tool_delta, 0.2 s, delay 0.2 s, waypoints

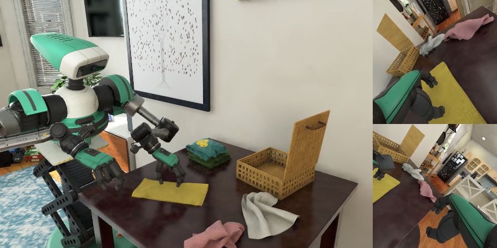R -243 457 788, 24 97 -11, 90 -26 -35, 40, tips 15 19 124, 23 74 125, 6 74 125, -10 40 66, -21 39 60. L -80 567 994, 3 100 -1, -96 4 28, 55, tips 15 -12 124, 24 -82 125, 7 -82 125, -10 -40 66, -22 -39 60. Camera 1352, -1 32 95, 100 3 0

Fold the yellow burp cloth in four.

R501500500500500499499t500501500i500499500m500499500r500500500l500500500 L498502522500500500501t500500500i500500500m500500500r500500500l500500500
